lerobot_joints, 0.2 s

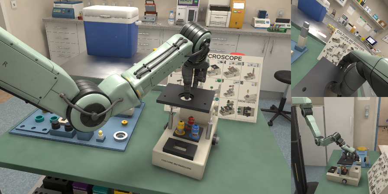R joints 58 38 80 22 -83 -31, 533 -548 207, 6 -3 -100, 92 -39 7, 53, tips 20 19 149, 31 91 150, 9 91 150, -14 52 68. Torso joints 743. Camera -233 -367 561, 89 -2 -45, -1 -100 3
{"j1.pos": 58.1, "j2.pos": 38.2, "j3.pos": 79.8, "j4.pos": 22.3, "j5.pos": -82.9, "j6.pos": -31.0, "grip.pos": 46, "thumb_x.pos": 20.1, "thumb_y.pos": 18.9, "thumb_z.pos": 148.9, "index_x.pos": 30.7, "index_y.pos": 90.8, "index_z.pos": 149.8, "middle_x.pos": 8.6, "middle_y.pos": 90.9, "middle_z.pos": 149.6, "ring_x.pos": -13.5, "ring_y.pos": 52.0, "ring_z.pos": 67.8, "t1.pos": 742.9}

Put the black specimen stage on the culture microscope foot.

{"j1.pos": 60.1, "j2.pos": 39.5, "j3.pos": 75.1, "j4.pos": 23.0, "j5.pos": -80.5, "j6.pos": -33.9, "grip.pos": 33, "thumb_x.pos": 24.7, "thumb_y.pos": 73.8, "thumb_z.pos": 128.5, "index_x.pos": 28.0, "index_y.pos": 62.5, "index_z.pos": 142.5, "middle_x.pos": 7.3, "middle_y.pos": 63.6, "middle_z.pos": 140.3, "ring_x.pos": -13.5, "ring_y.pos": 52.1, "ring_z.pos": 67.9, "t1.pos": 743.1}
